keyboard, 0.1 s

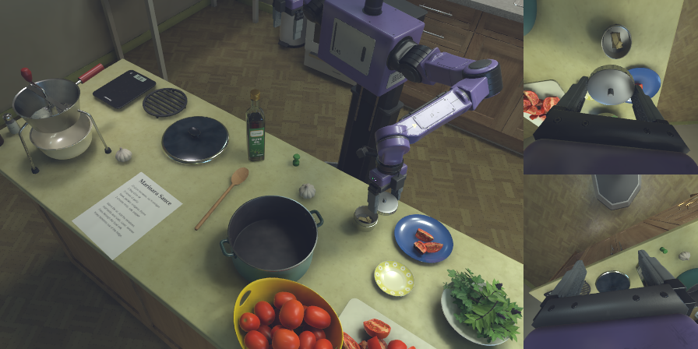R 90 765 1344, 0 100 0, 62 0 -79, 94. L 354 953 741, 9 98 -15, 84 0 54, 78. Base. Camera 1116, 0 75 66, 100 -1 0

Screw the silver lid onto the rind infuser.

L> d1 f13 w1 q2 x10
